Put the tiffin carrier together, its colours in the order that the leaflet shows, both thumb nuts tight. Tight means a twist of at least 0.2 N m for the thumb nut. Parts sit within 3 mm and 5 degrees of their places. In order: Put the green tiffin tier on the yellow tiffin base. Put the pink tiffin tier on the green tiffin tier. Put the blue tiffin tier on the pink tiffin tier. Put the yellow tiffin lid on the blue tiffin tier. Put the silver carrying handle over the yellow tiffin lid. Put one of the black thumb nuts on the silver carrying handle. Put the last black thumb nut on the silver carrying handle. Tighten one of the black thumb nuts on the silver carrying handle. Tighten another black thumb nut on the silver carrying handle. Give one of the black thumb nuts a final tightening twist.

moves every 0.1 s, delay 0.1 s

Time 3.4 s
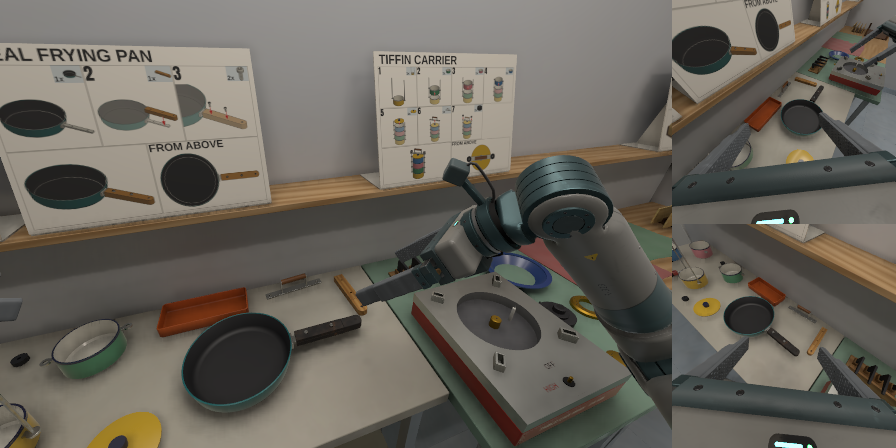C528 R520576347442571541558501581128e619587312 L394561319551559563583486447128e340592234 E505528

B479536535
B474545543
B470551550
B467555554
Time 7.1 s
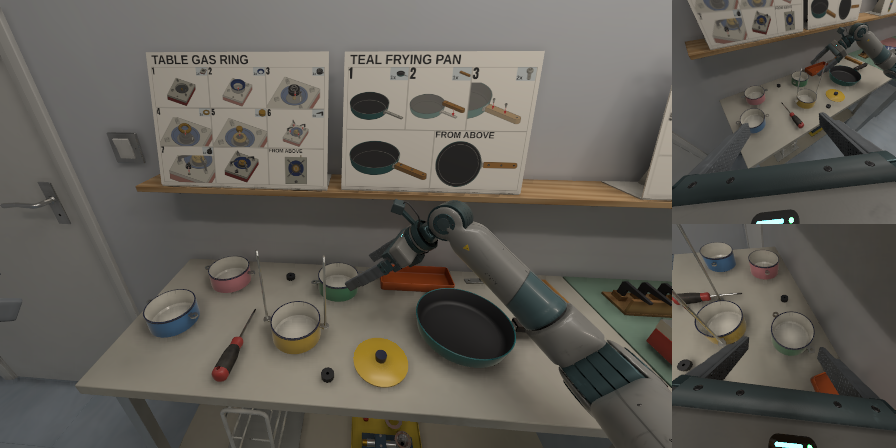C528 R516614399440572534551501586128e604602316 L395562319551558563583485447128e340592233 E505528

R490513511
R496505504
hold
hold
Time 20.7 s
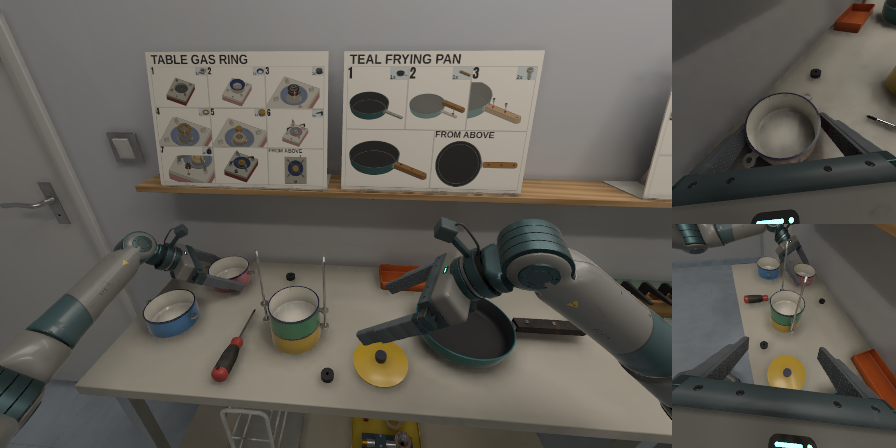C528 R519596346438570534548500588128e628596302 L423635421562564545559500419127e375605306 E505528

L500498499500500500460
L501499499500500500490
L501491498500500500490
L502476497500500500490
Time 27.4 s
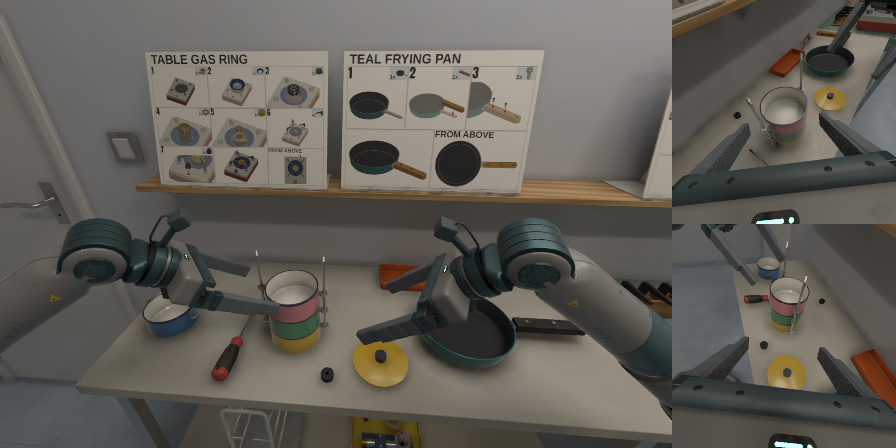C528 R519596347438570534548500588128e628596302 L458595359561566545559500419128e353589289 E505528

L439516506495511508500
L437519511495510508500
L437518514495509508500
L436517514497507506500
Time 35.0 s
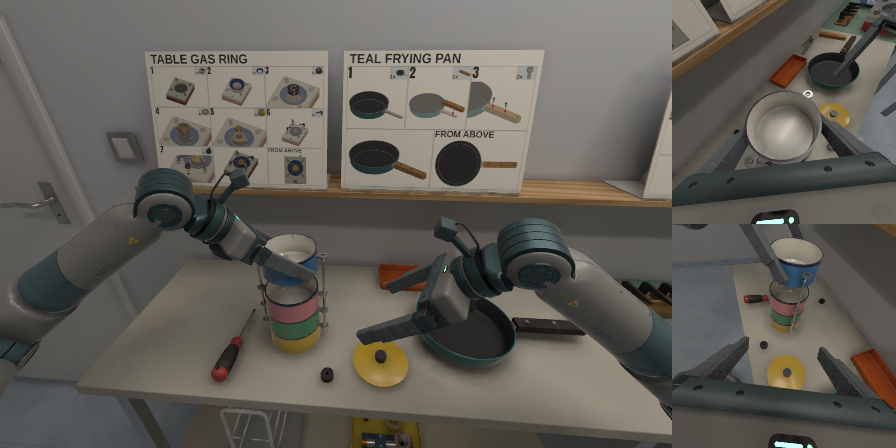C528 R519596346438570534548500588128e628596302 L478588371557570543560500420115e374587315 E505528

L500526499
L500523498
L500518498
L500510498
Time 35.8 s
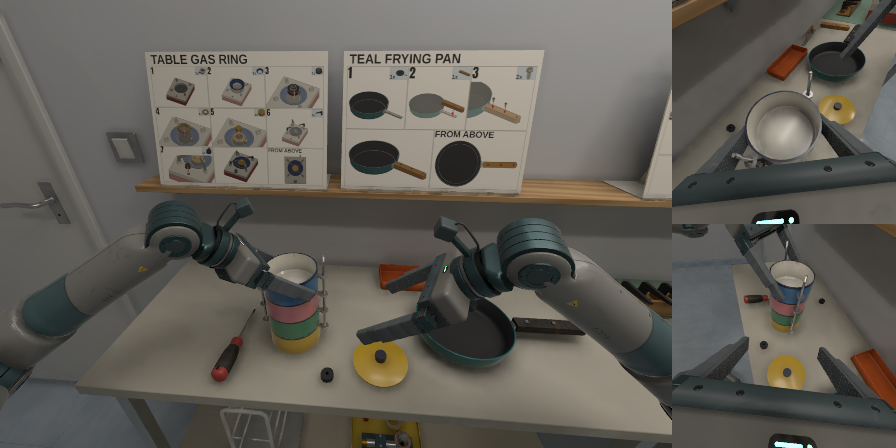C528 R519596346438570534548500588128e628596302 L478599371557571543560500420118e373592312 E505528

R500499499500500500460
R500499499500500500471
hold
hold
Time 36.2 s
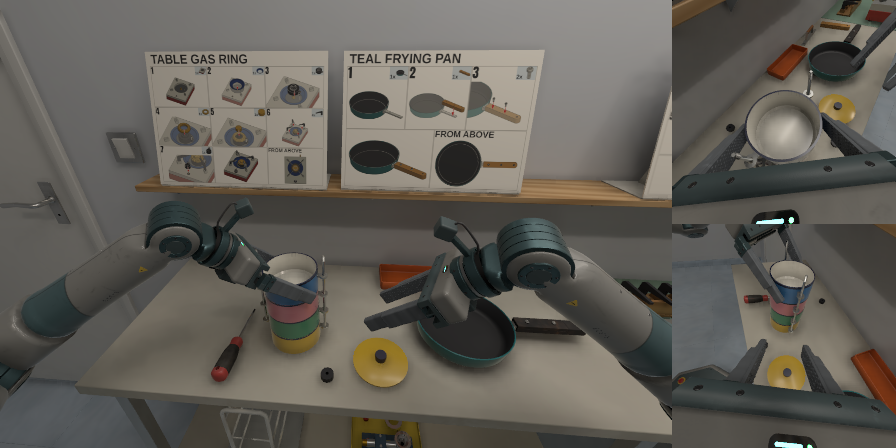C528 R519596346438570534548500588060e628596302 L478599371557571543560500420128e373592312 E505528

R502501499 L499497498
R511511497500501500500 L493489493
R522523494501502499500 L485479487
R532535491501504499500 L477470482
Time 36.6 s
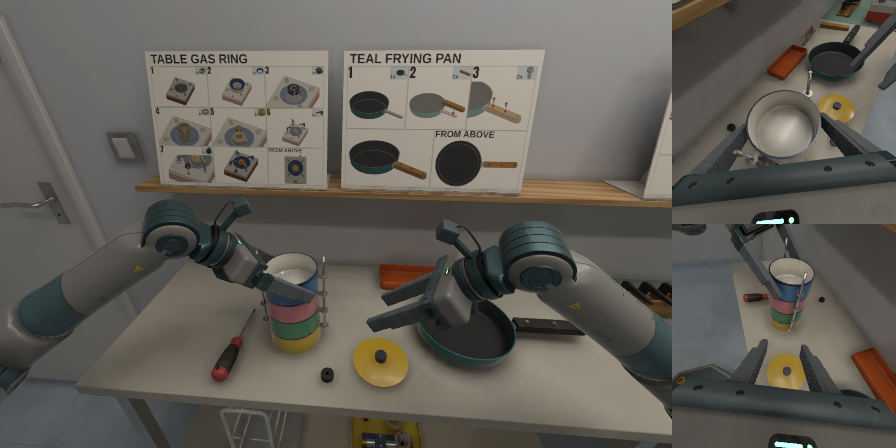C528 R521598346438570534549500587060e629597301 L477597370557570543560500420128e372592311 E505528

R536541490500505500500 L474464478
R533544493500506500500 L471462477
R525543497499506500500 L469463477
R511536502500505500500 L463468479
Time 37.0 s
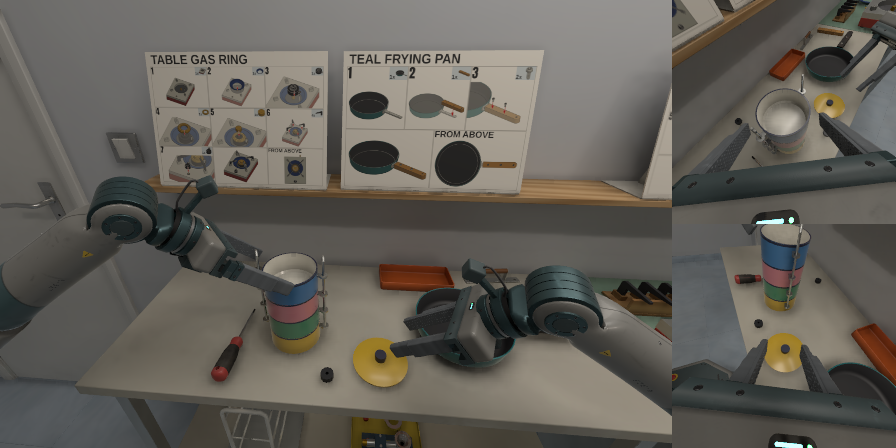C528 R533613344440570538554500584060e639604286 L467585363557570543560500420128e365584307 E505528

R499527505 L456474481
R494515505500501500500 L449483484
L447489486
L455494489
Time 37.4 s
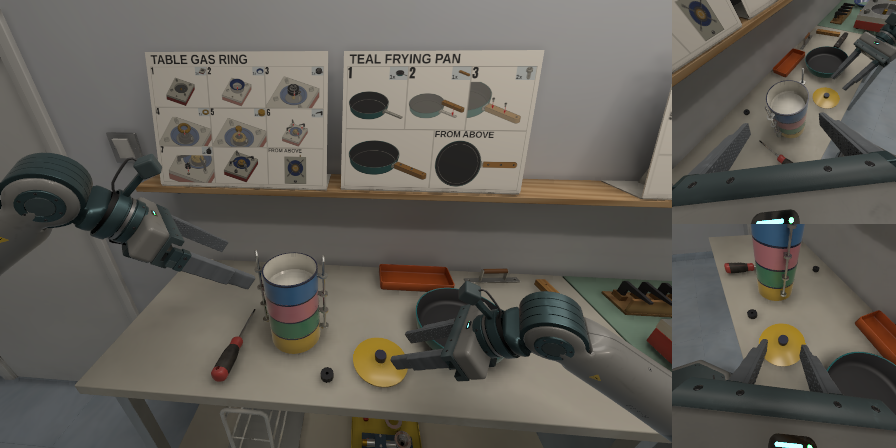C528 R533622346441570540556500583060e640610280 L449577356557570543560500420128e351576291 E505528

L466496492
L481498495500500501500
hold
hold
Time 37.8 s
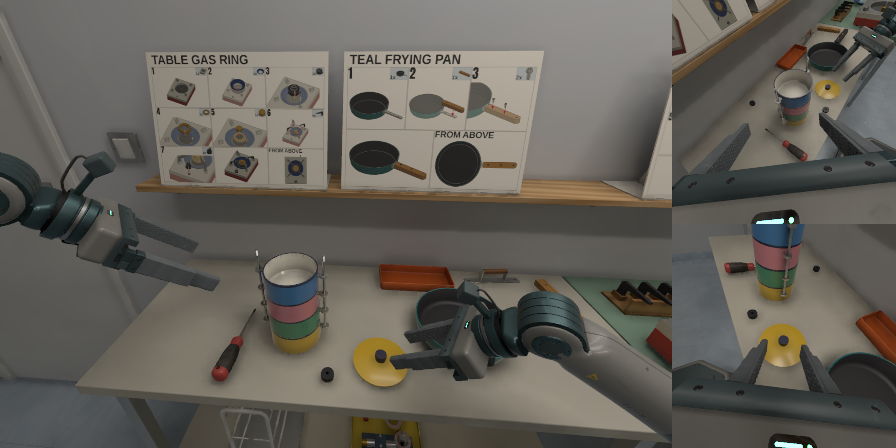C528 R533622346441571540556500583060e640610280 L440576354556571543560500420128e345573282 E505528

hold
hold
R493508504
R485518509
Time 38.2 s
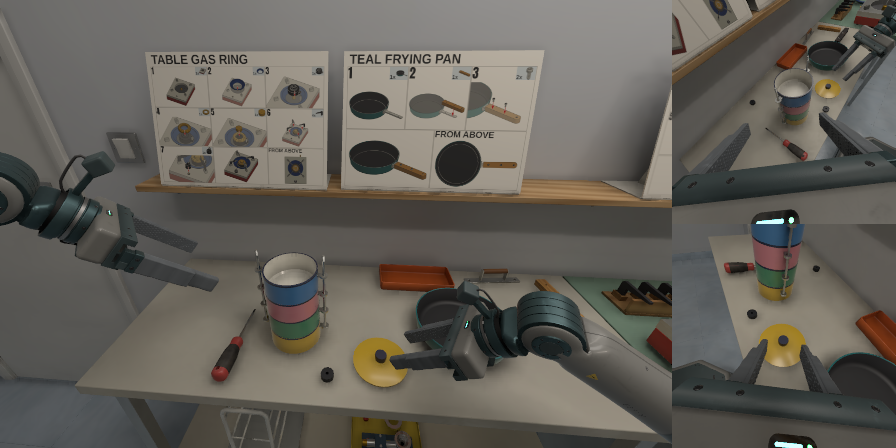C528 R533622346442571540556500583060e639610280 L440576354556571543560500420128e345573282 E505528

R479526513
R478526514
R481522512
R486517509
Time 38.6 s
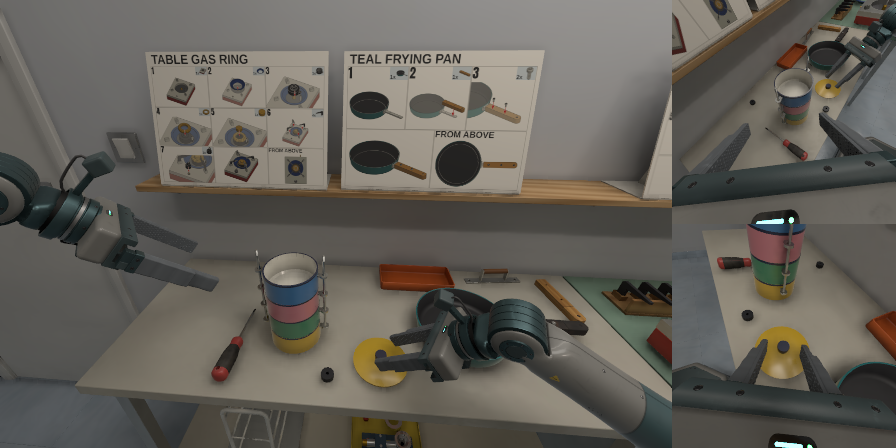C528 R526631351441571540556500583060e633615283 L440576354556571543560500420128e345573281 E505528

R492510505
hold
hold
hold
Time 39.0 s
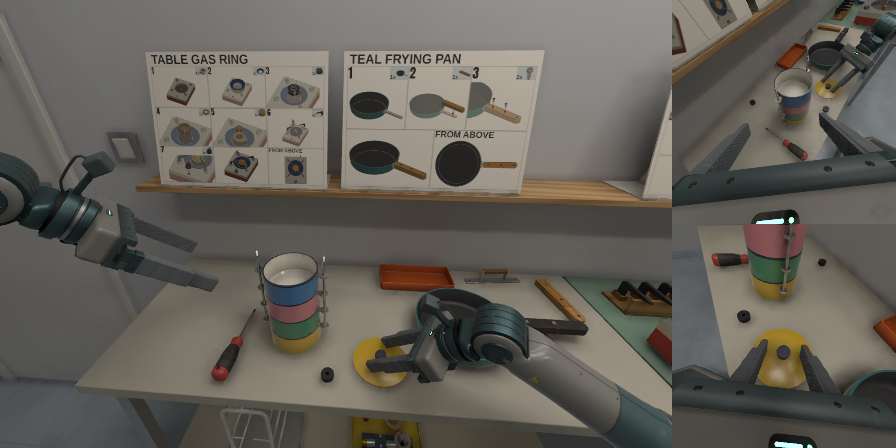C528 R523634353441571540556500583060e629619284 L440576354556571543560500420128e345573281 E505528

R500499499500500500460
R500499499500500500460
R500499499500500500460
R501499499500500500490
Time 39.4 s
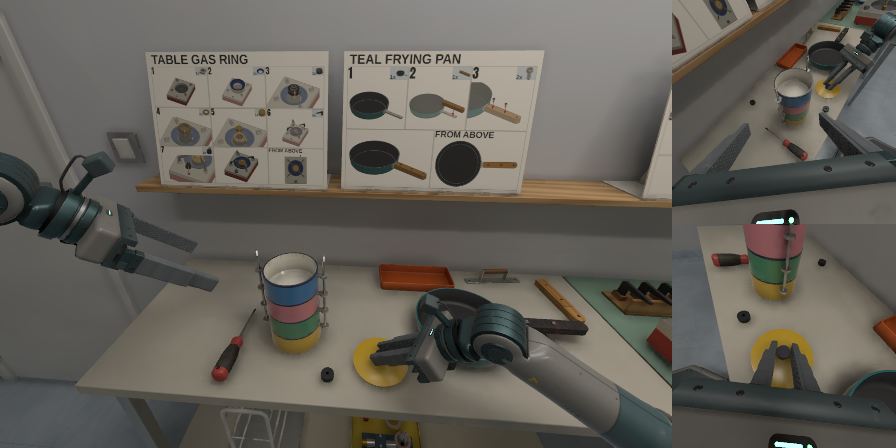C528 R523634353442571540556500583024e629619284 L440576354556571543560500420128e345573282 E505528

R501497499500500500490
R500484499500500500490
R497469498
R490455495500501500500
R482448491e486477534
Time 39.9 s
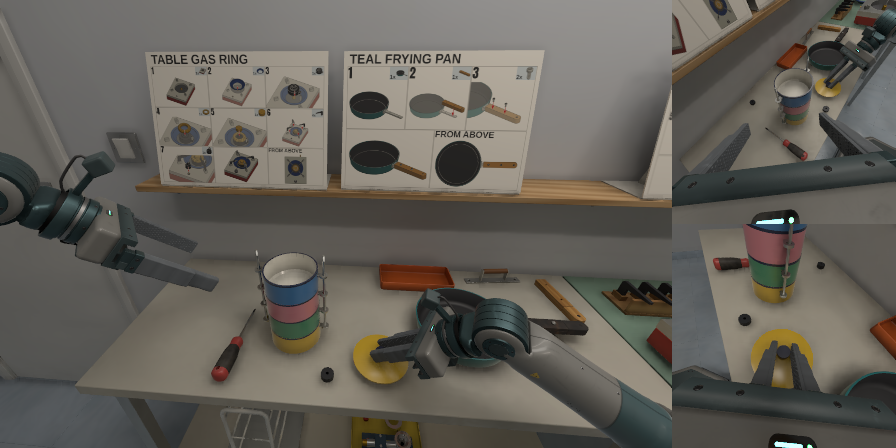C528 R523630353442571540557500582024e629617287 L440576354556571543560500420128e345573281 E505528

R476445488500502500500
R472444486
R470445486500502500500
R469445487
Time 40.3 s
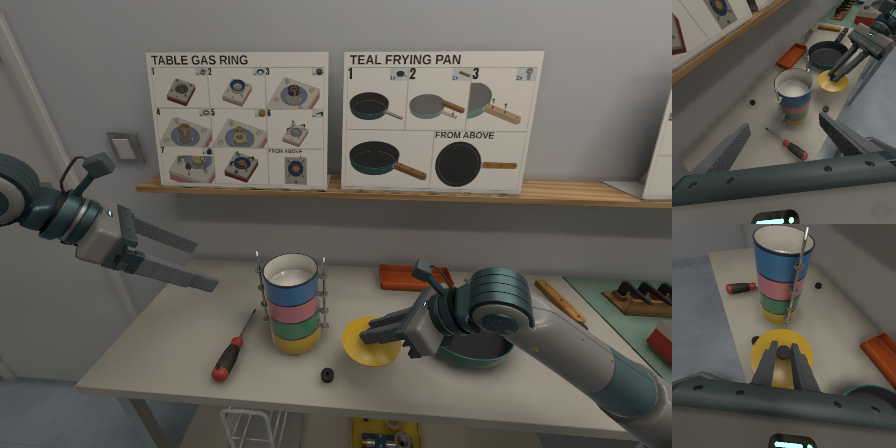C528 R515612349443571541558500581024e622609299 L440576354556571543560500420128e345573281 E505528

R469445489500502500500
R469445490
R468445492
R468445495500501500500
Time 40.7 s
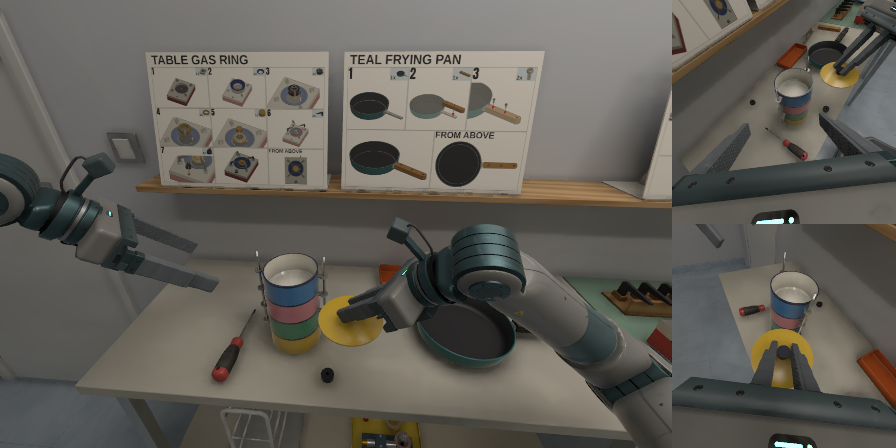C528 R503590345444571542560500580024e605592319 L440576354556571543560500420128e345573281 E505528

R467447503
R466451513
R466461527501499501500
R466471538501498501500
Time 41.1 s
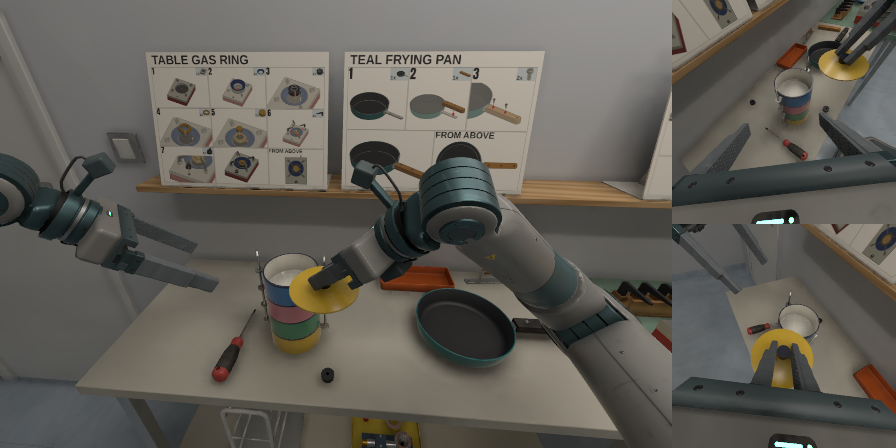C528 R492574346444571543561500579024e594580327 L440576354556571543560500420128e346573281 E505528

R468481546501497501500
R471489549501497501500
R477498545
R482506536501498501500
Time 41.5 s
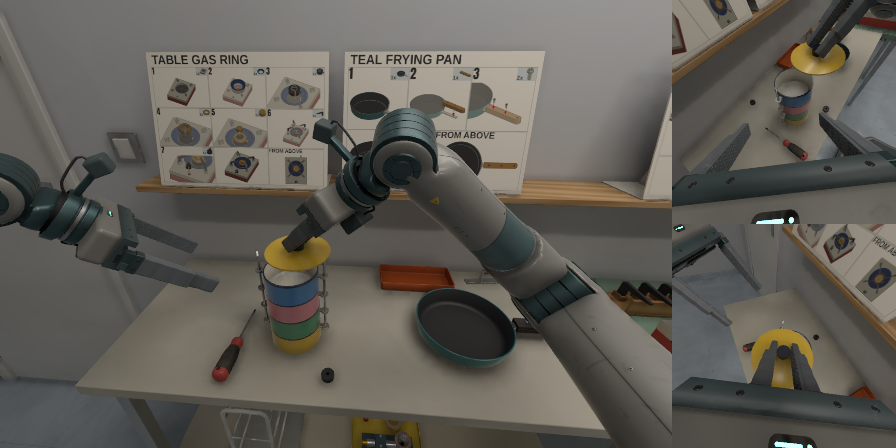C528 R479566363443571540558500582024e581572331 L440576354556571543560500420128e346573281 E505528

R490513522
R496516511
R501514503
hold
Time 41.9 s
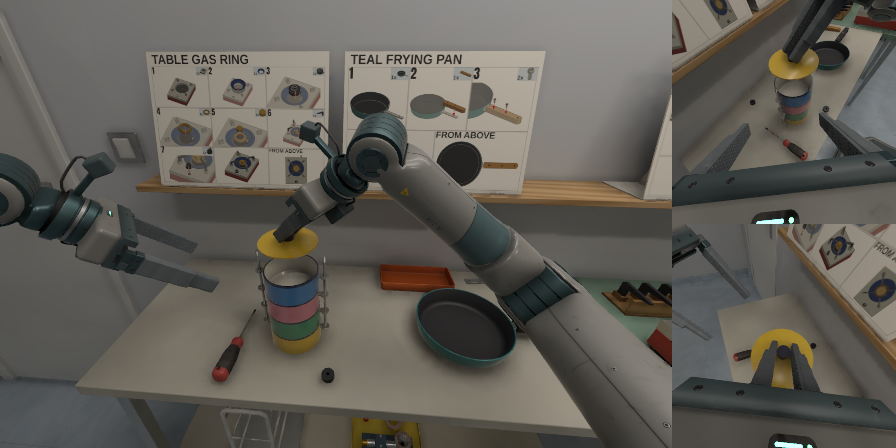C528 R475570371442571539557500582024e579575331 L441576354556571543560500420128e346573281 E505528

hold
R501500499
hold
hold
R501499498
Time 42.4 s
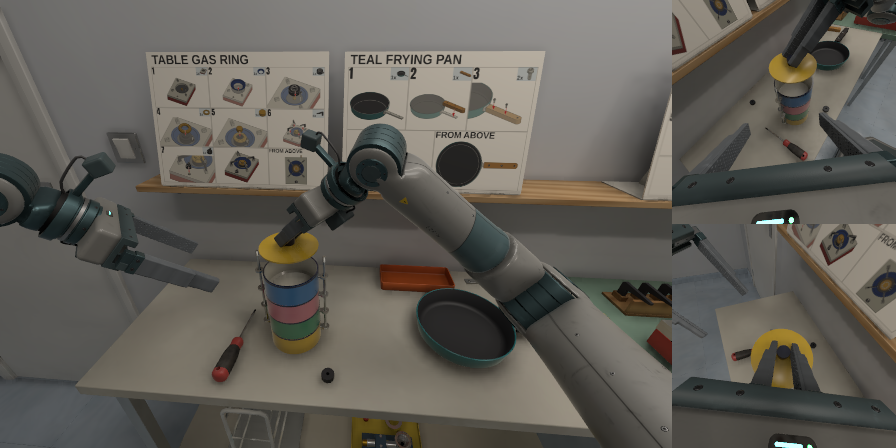C528 R475572371442571540557500582024e580576331 L440576354556571543560500420128e346573281 E505528

R501501498
R501510498
R501521498
R501528498
R501528499
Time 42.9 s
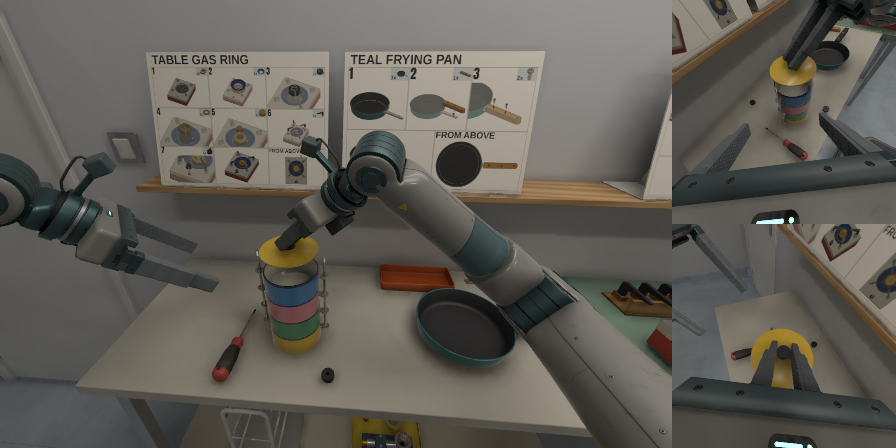C528 R475576371442571540557500582024e581579331 L440576354556571543560500420128e346573281 E505528

R501523499
R501517498
R501510498
hold
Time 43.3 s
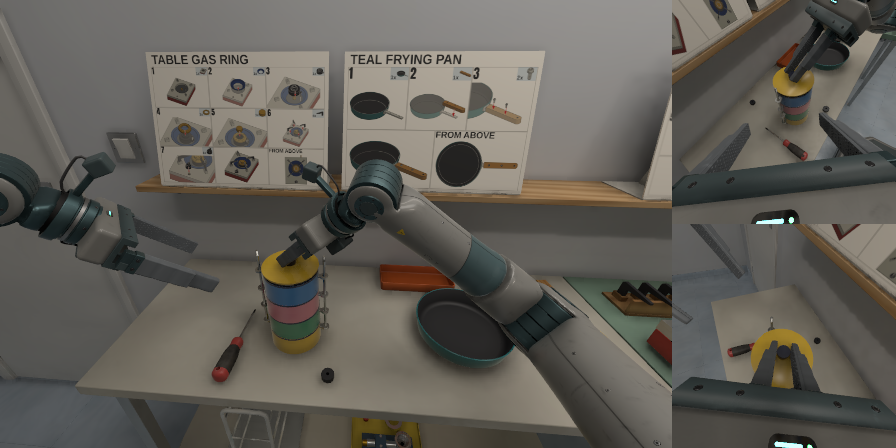C528 R475585371442571540557500582024e582585329 L440576354556571543560500420128e346573281 E505528

hold
hold
R501500499500500500526
hold
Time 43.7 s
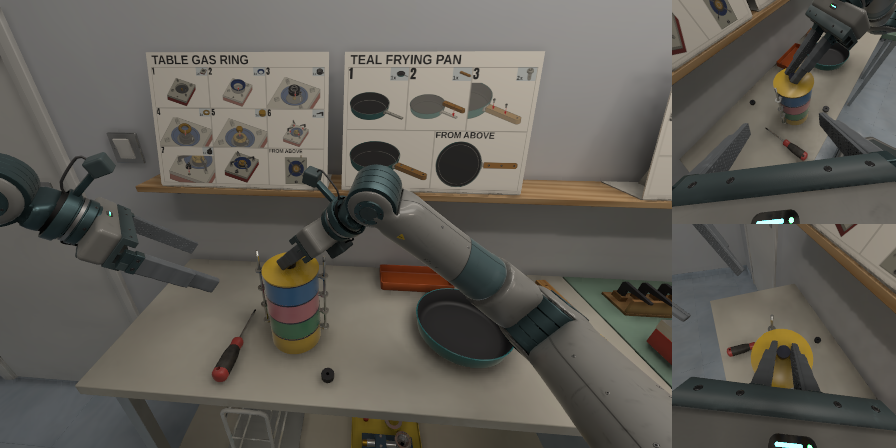C528 R475586371442571540557500582027e582586329 L440576354556571543560500420128e346573281 E505528

hold
hold
R506494496 L498491497
R514483490 L494476493
R523468483 L490466491
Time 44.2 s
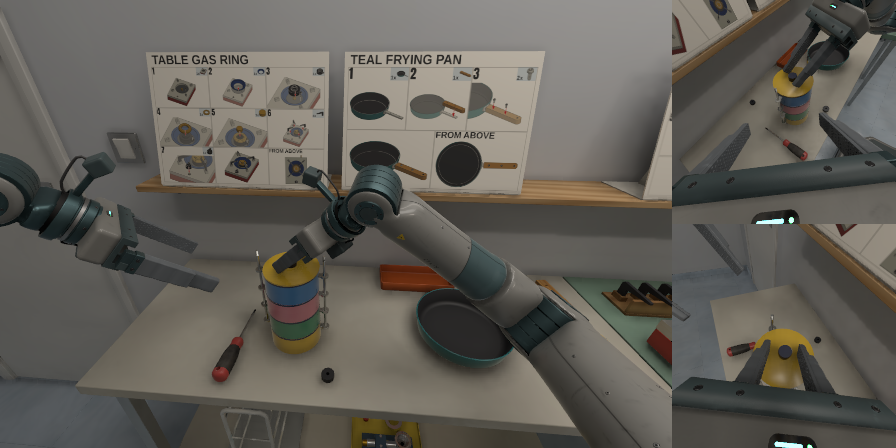C528 R475586371442571540557500582050e583586328 L440576354556571543560500420128e346573281 E505528

R529455478 L490464490
R531449477e517471502 L492472492
R531447478e514468502
R527452481 L499494498
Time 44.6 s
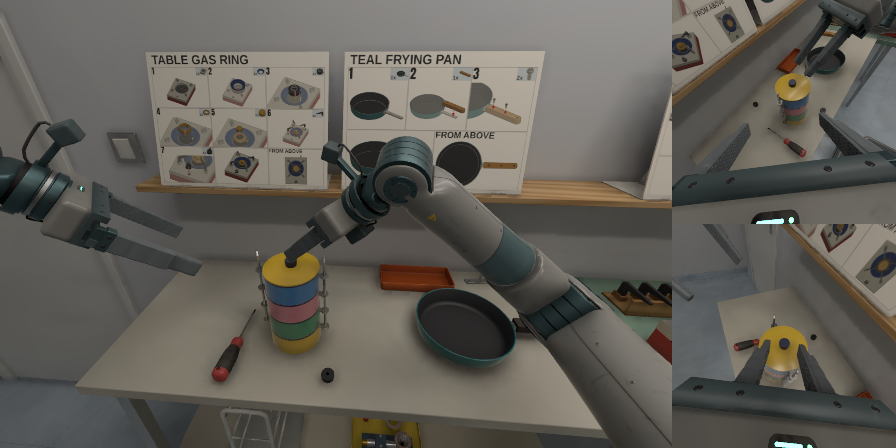C528 R484572365442570541557500582050e589578329 L437564351556571543560500420128e345568282 E505528

R522460485
R515474489
R508486494
hold
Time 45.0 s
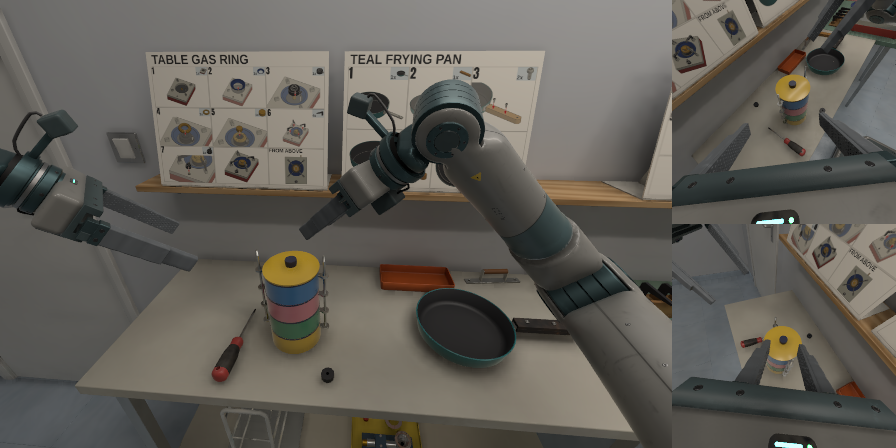C528 R492557359442571540557500582050e593568329 L436563351556571543560500420128e345568282 E505528

hold
hold
hold
B501497500
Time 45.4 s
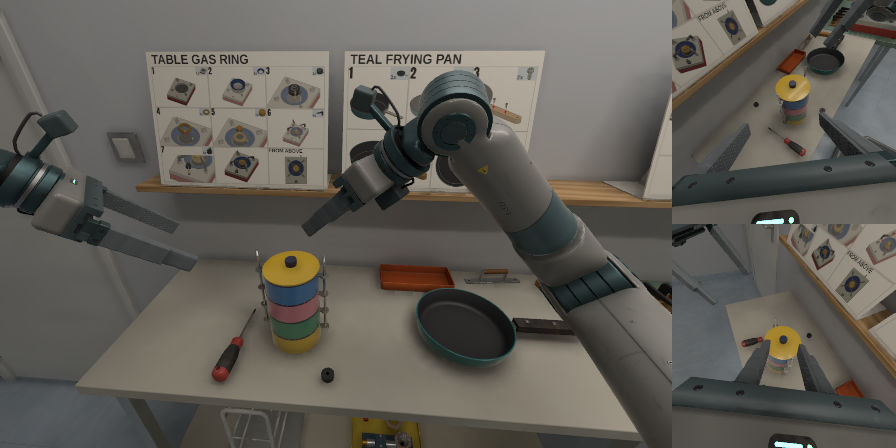C528 R493557359442571540557500582050e593568329 L436563351556571543560500420128e346568282 E505528

B503489500
B507478501
B510466501
B514455501
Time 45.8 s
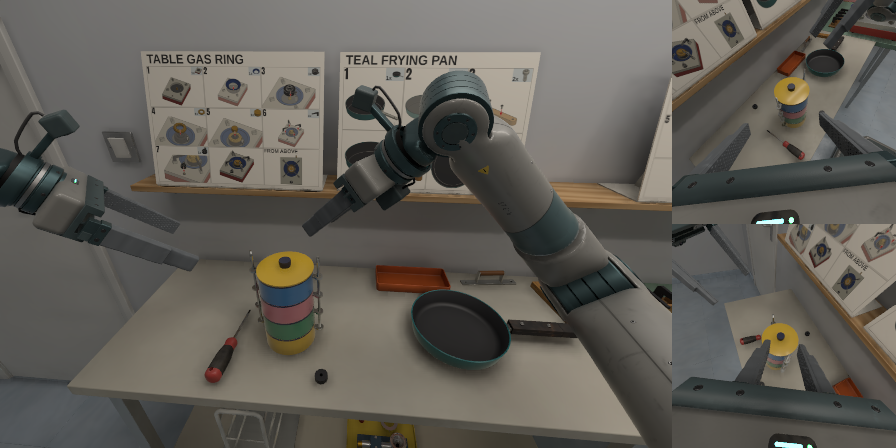C528 R493557359442571540557500582050e593568329 L437563351557570543560500420128e346568283 E505528

B516446501
B518440501
B518437501
B519437501
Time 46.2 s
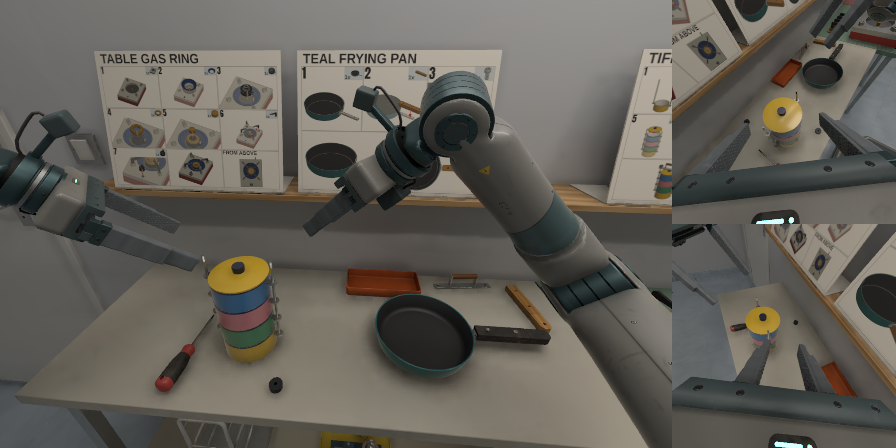C528 R493557359442571540557500582050e590568328 L437563351556571543560500420128e343568282 E505528

B519438501
B518442501
B516448501
B513457501
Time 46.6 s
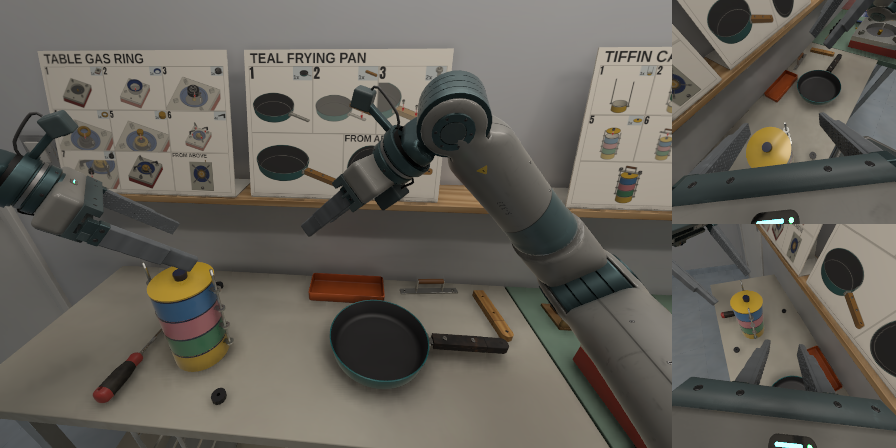C528 R492557359442571540557500582050e592568329 L436563351556571543560500420128e345568282 E505528

B510467501
B506478500
B503490500
hold
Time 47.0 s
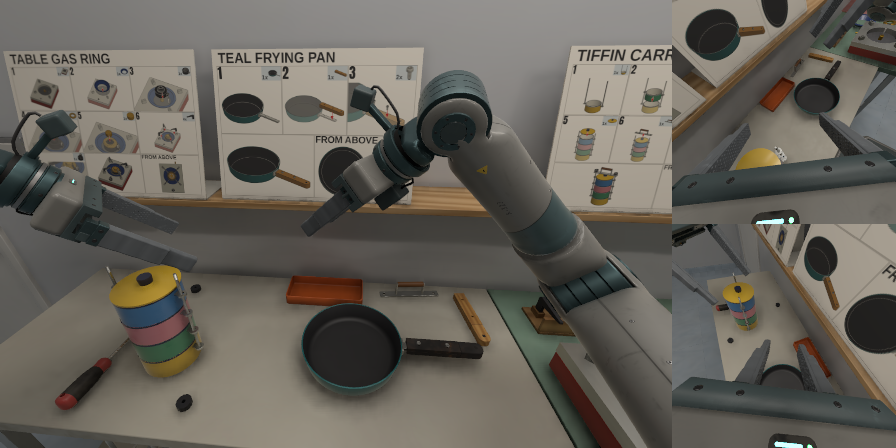C528 R492557359441571540557500582050e591568329 L436563351556571543560501420128e344568282 E505528

hold
hold
hold
hold
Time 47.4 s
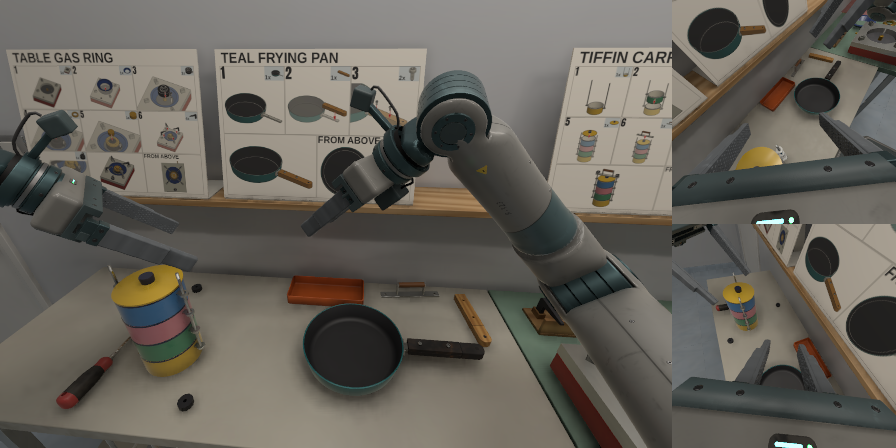C528 R493557359442571540557500582050e593568329 L436563351556571543560500420128e346568282 E505528

hold
hold
hold
R513493490 L518508504498496502484
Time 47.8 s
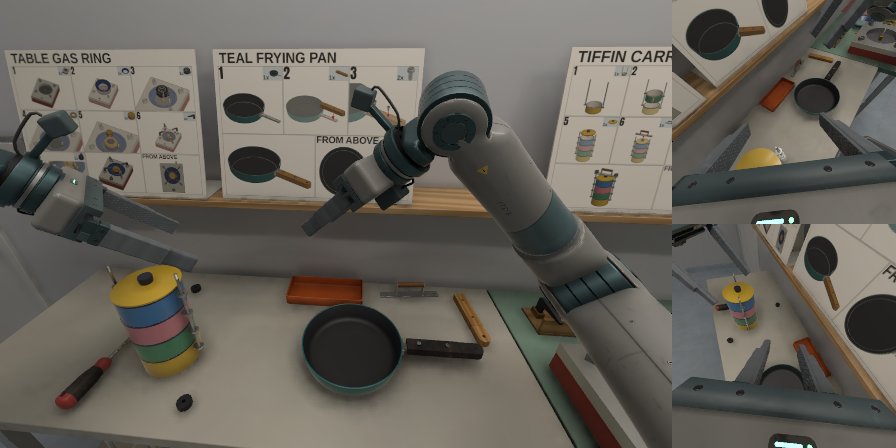C528 R493557359442571540557500582050e593568329 L436563351556571543560500420128e345568282 E505528

R527488480 L537517510496492505500
R540482472501499500500 L553524515494489507500
R545480469e541485485 L557525516494488507500
R546479466e547476480 L556525516494487507500
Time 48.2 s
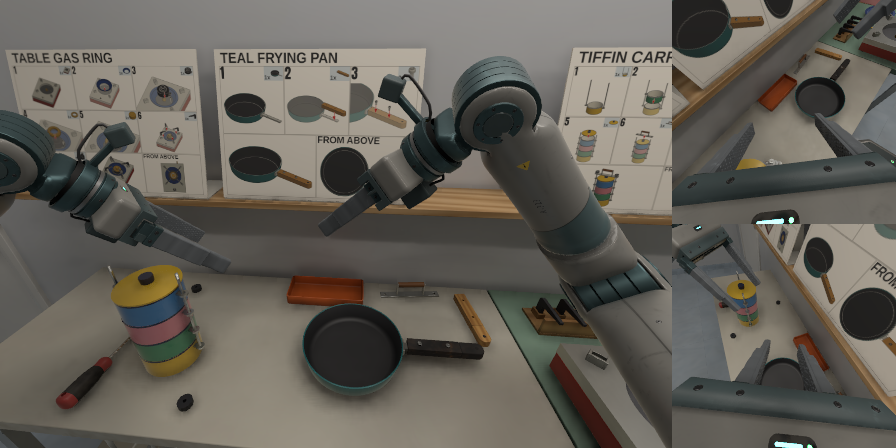C528 R504552351441570540556499583050e602565326 L451571356546577544569500428112e357570301 E505528

R545478464 L555526515495487506500
R545478464 L556525515495487505500
R545479465 L556526515495487504500
R546479466 L557525516495487504500e557494543
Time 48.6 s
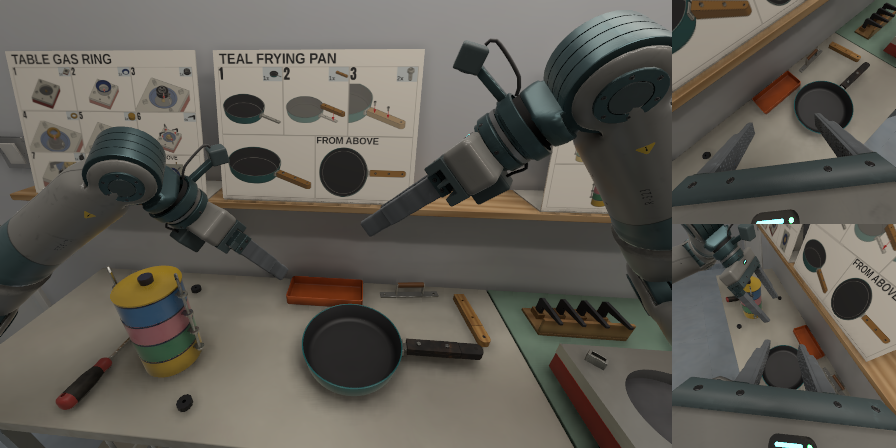C528 R517546341441570541556499583050e614559320 L468579361536582545578500438112e372571317 E505528

R545480466e544481467 L557526516496487503500e558492537
R541481469499500500500e543480466 L557525516497487502500e554487532
R535483472 L556525515498487501500e556491528
R525487479 L556524516500487500500e555496524
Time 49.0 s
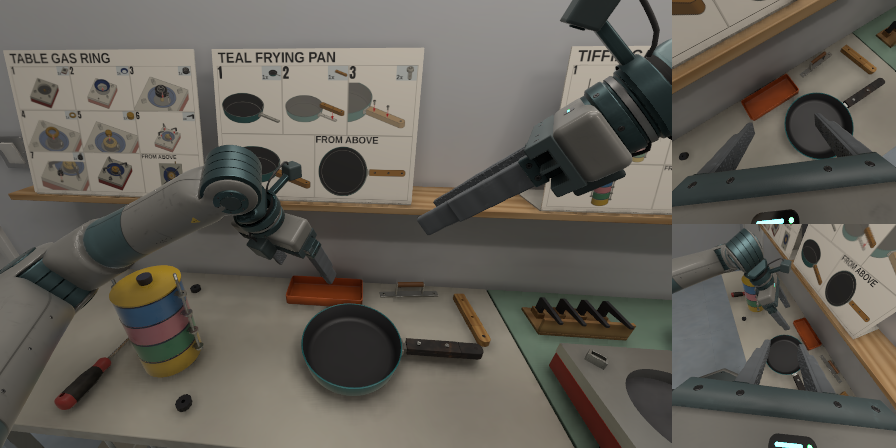C528 R533539330442570541557499582050e629552310 L488589367525586545587500451112e392568332 E505528

R516492486499500500500 L555525517502487499500
R508495493 L556524518503487499500
L556525517504487498500
L556524518506487498500
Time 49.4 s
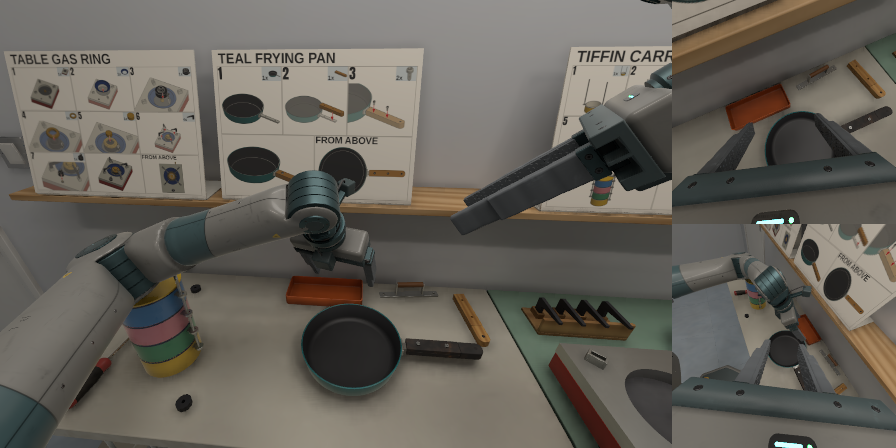C528 R539536325442571540557500582050e635550304 L510599375516585550595501469112e419569341 E505528

L556525518507487498500
L554529519507487498500e562509504
L553529521508487498500e561500502
L554524520510487498500e563496499
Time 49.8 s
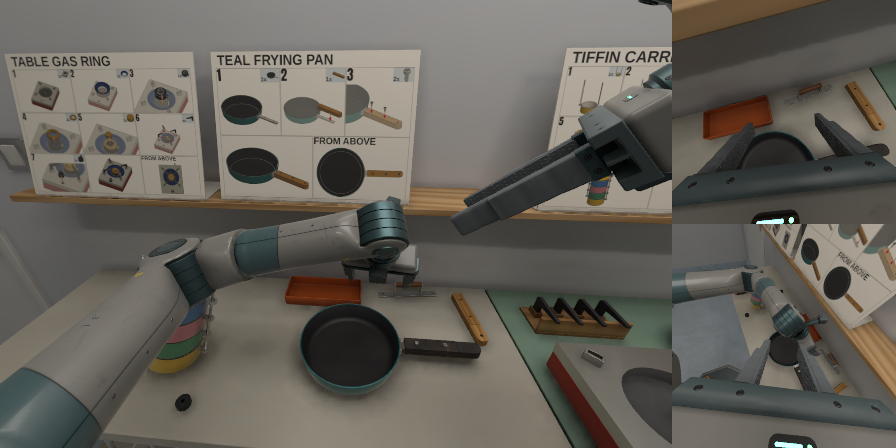C528 R538536326442571540557500582050e635550304 L530608382508580559599501485112e441572343 E505528

L555521518511487498500e565491496
L552522518510488498500e563497492
L544524521509490499500
L528524523506493499500
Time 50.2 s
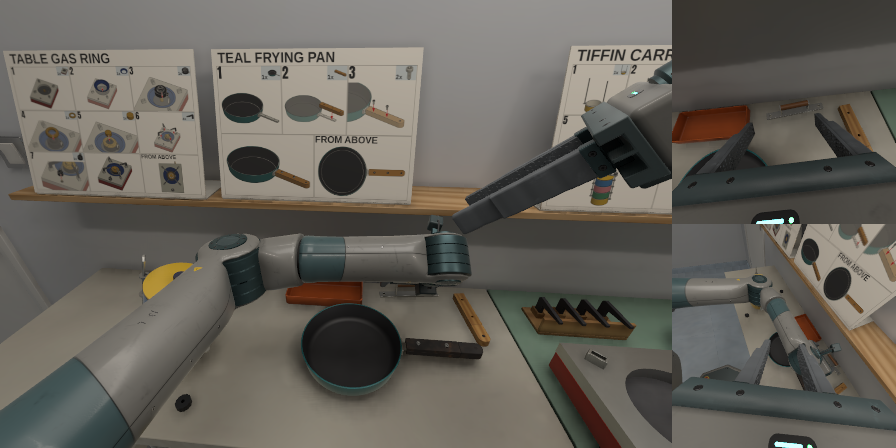C528 R539536325442571540557500582050e635550304 L546615388500574568600501498112e458569342 E505528

L514521521
L503513514502499499500
hold
hold
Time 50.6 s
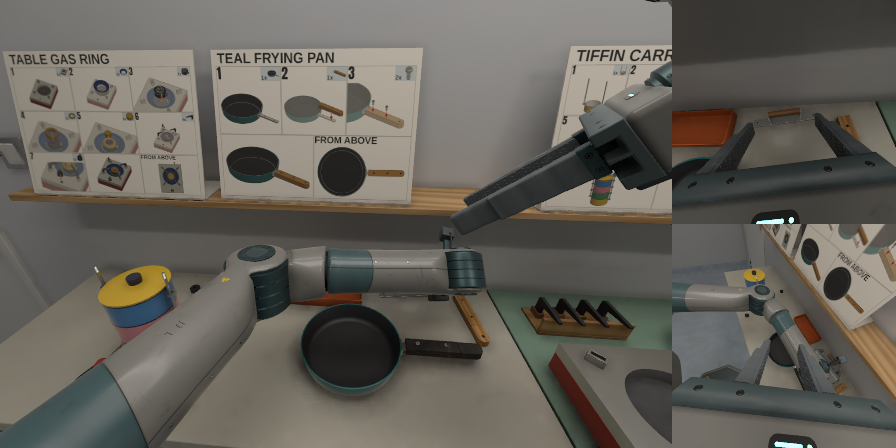C528 R538536325442571540557500582050e635550304 L552622395497571571600501503112e469573339 E505528

hold
L499500499
hold
hold
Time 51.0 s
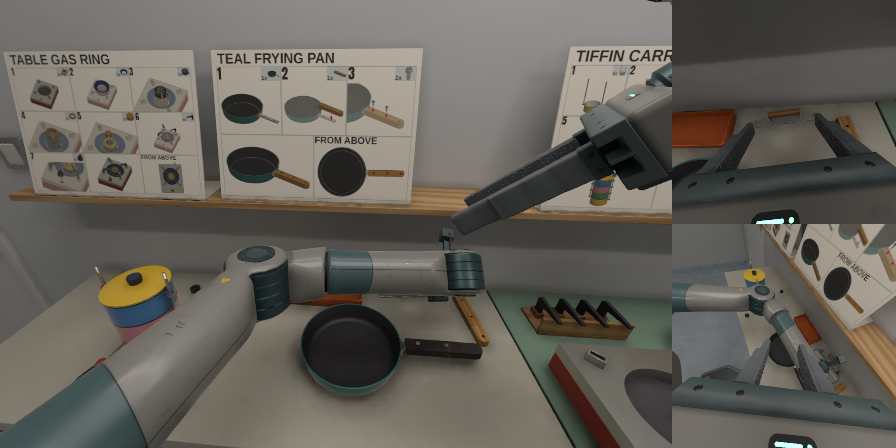C528 R538536325441571540557500582050e635550304 L552623395498571571600500503112e469573339 E505528

R497499499
L498500499
R497499499
hold
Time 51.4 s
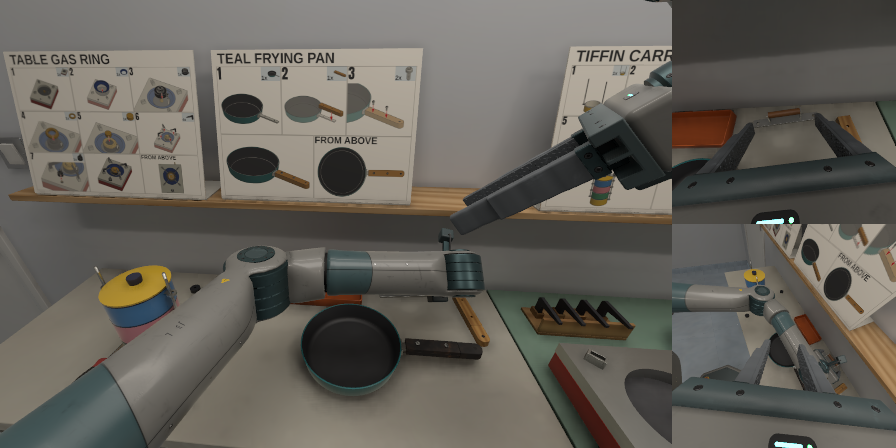C528 R538536325441571540557500582050e634550304 L552623395498571571600500503112e468574339 E505528

hold
hold
L499508509
L499517519
L498525526
